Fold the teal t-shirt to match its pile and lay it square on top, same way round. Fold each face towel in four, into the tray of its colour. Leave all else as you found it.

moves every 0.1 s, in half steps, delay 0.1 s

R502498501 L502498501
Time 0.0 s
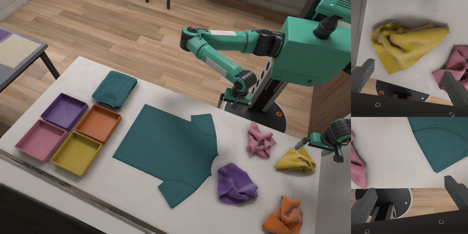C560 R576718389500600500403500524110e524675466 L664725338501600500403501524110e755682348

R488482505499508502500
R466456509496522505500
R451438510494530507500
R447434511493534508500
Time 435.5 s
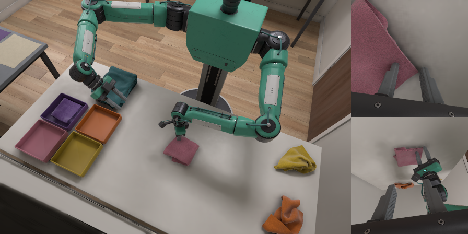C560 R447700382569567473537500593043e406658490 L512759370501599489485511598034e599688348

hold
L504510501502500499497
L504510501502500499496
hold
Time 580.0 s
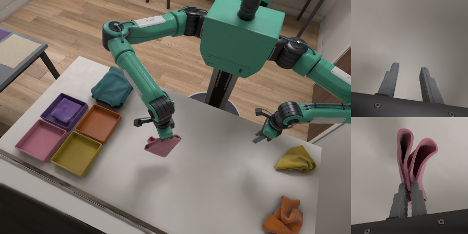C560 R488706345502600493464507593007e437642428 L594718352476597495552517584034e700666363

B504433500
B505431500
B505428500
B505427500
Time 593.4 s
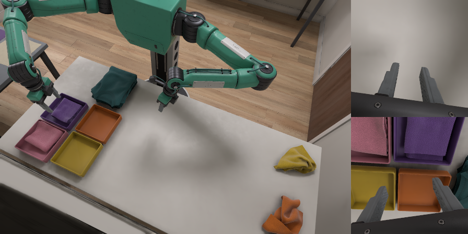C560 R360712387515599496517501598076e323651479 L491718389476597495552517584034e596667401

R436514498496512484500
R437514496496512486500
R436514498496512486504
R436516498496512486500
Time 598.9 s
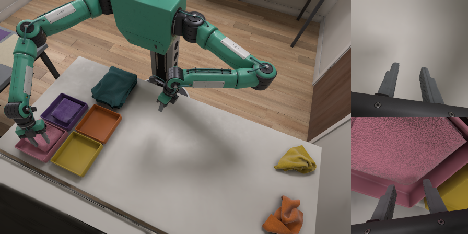C560 R343750350513594468593500536044e337670457 L491718389476597495552517584034e597667401

R500522487
R502524494
R499522498
R501522498
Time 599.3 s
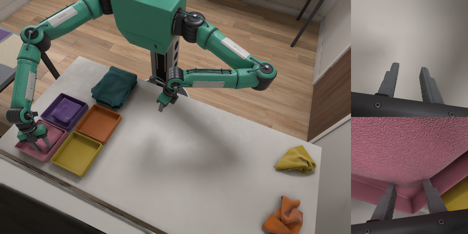C560 R343755348512594468593500536044e340674454 L491718389476597495552517584034e597667401

hold
hold
R499502502
R499502502
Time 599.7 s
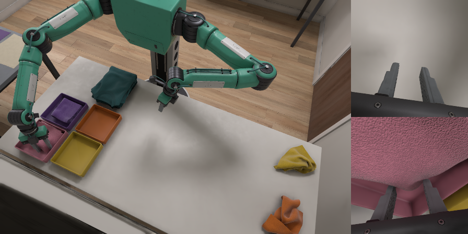C560 R343757347513594468593500536044e341675454 L491718389476597495552517584034e597667401

R499500502499500502497
hold
R499502502500500500497
hold
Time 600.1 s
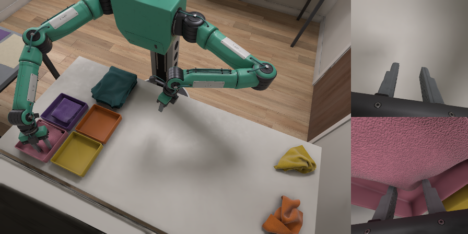C560 R343757347512594468593500536039e341675454 L491718389476597495552517584034e596667401

R499500502500500500497
hold
R499502504499500502497
hold
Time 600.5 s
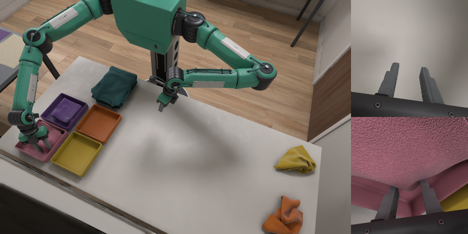C560 R343757347512594468593500536033e341675453 L491719389476597495552517584034e596667401

R497500503500500500497
hold
R499502502500500500497
hold
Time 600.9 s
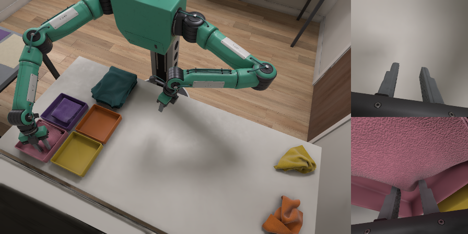C560 R343757347513594469593500536027e342675453 L491718389476597495552517584034e597667401

R499500504498500501497
hold
R497500503500500500497
hold
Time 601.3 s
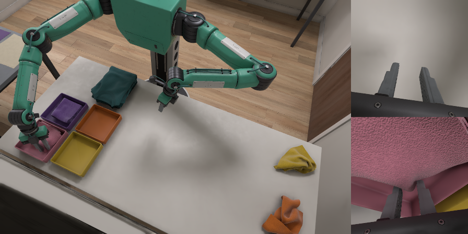C560 R343757347513594468593500536022e341675454 L491718389476597495552517584034e597667401

R499502502500500500497
hold
R499500502500500500497
hold
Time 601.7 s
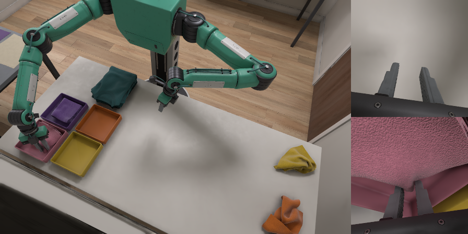C560 R343757347513594468593500537016e341675454 L491718389476597495552517584034e596667401

R499502504500502500497
hold
R499500504499500502497
hold
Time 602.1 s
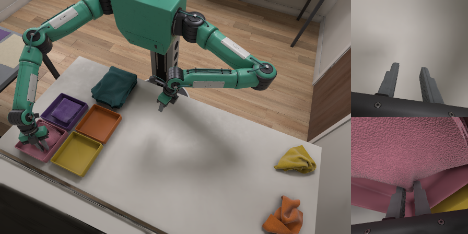C560 R343757347512594468593500536012e341675454 L491718389476597495552517584034e597667401

R497500503500500500497
hold
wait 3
R499498502
R500494500
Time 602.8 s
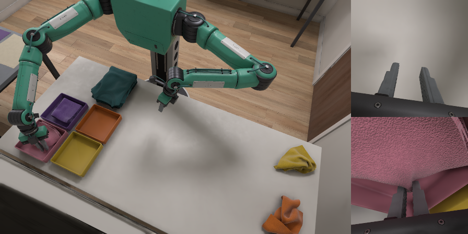C560 R343757347512594468593500536011e341675454 L491718389476597495552517584034e597667401

R500490500
R499488498
R498490493500500500497
R499494489
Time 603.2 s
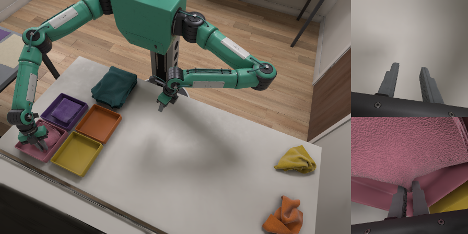C560 R343755347512594468593500536010e342675453 L491718389476597495552517584034e597667401

R499498489
R500498487
R500498487
R499500489
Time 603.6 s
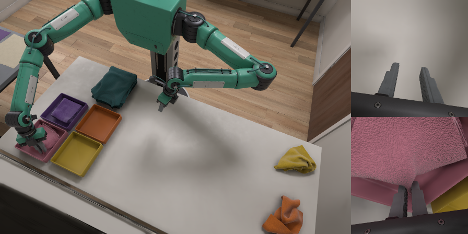C560 R343755343513594468593500536008e345676450 L491718389476597495552517584034e597667401

R500502494
R498506499
R499504502
hold
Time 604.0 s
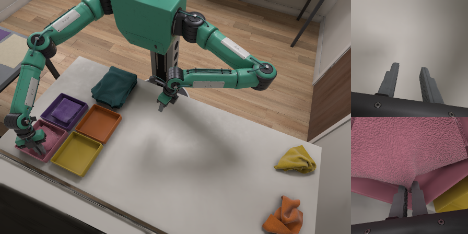C560 R342756342512594468593500536008e347677448 L491718389476597495552517584034e597666401

hold
hold
R501500502500500500514
hold
hold
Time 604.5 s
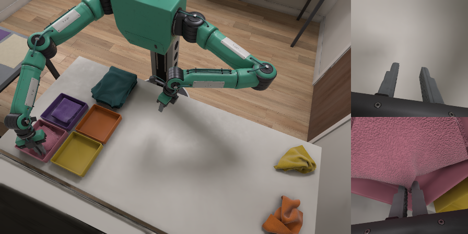C560 R343756342512594468593500536020e347677448 L491718389476597495552517584034e597667401

hold
hold
hold
R499496504500500500512
hold
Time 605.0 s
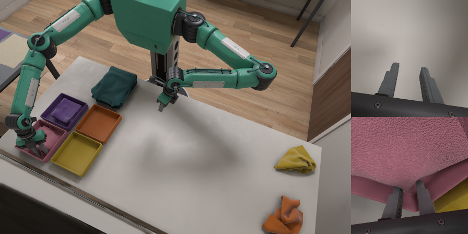C560 R343756342512594468593500536024e347677448 L491718389476597495552517584034e597667401

R499494502
hold
hold
R501498504
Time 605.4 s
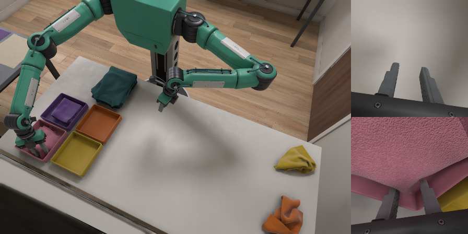C560 R342755342512594469593500536034e347677448 L491718389476597495552517584034e597667401

hold
hold
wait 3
R501498504
hold
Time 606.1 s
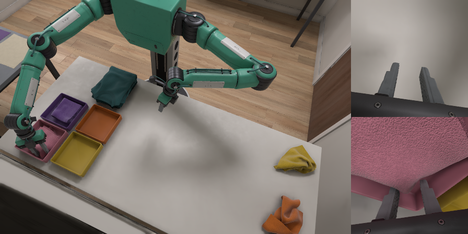C560 R343756342512594469593500536034e347677448 L491718389476597495552517584034e597667401

R499498504
hold
hold
R501492504498500499503
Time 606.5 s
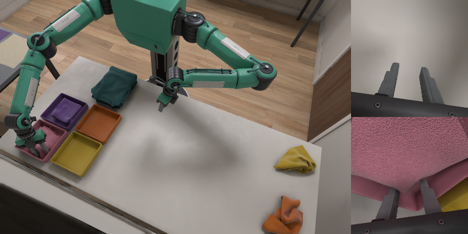C560 R342756342513594468593500536036e347677448 L491718389476597495552517584034e597667401

R500484506498500499504
R498478508
R498476508499500502503
R497466512501496502500
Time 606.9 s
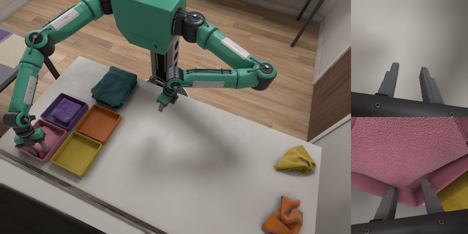C560 R342752343512594468593500536041e345674450 L491718389476597495552517584034e597667401

R495452515504494501503
R494444519506494502500
R493444523506492502509
R493454531507482504500e489470509
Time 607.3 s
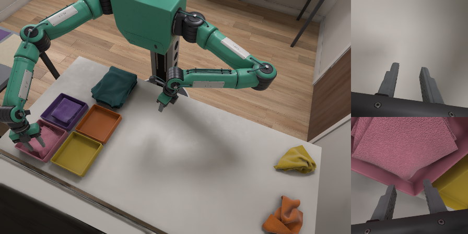C560 R341740347512595472591501542053e341668453 L491718389476597495552517584034e597667401

R492462541509474505509e486470511
R490466547508468507500
R488466548508468507509
R488466548510468507500
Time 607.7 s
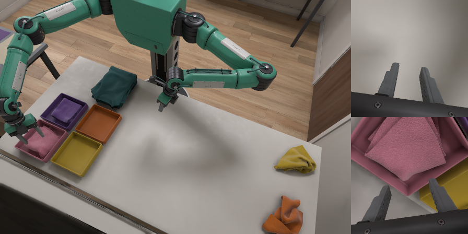C560 R339734356513597481579502561071e337661458 L491718389476597495552517584034e597667401

R488466547510468507509
R490466547510468507500
R490468547510468507504
R491478545508470507500
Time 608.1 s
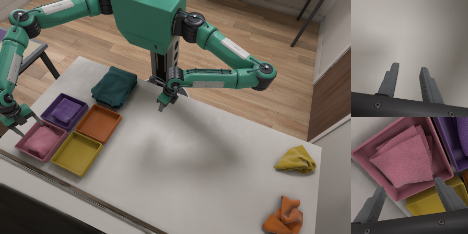C560 R337728364511599490565501576084e333656462 L491718389476597495552517584034e597667401

R493492546507472506504
R491498545505472506500
R493498544502472507504
R493498544502472507500
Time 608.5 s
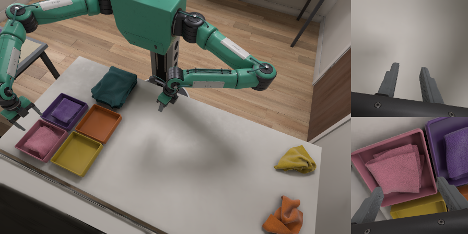C560 R335727373507600494547501588092e329654468 L491718389476597495552517584034e597667401

R493498546504472507504
R493498544505472506500
R493498544505472506504
R493498544504472507500
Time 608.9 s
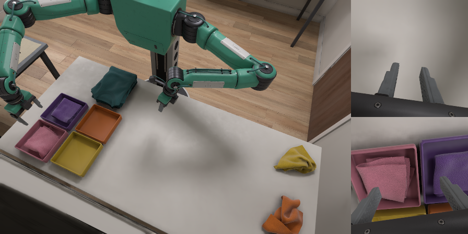C560 R333727382503600498528501596100e325653475 L491718389476597495552517584034e597667401

R494498540502474507500
R496498526503484503500
R498498512502494501500
hold
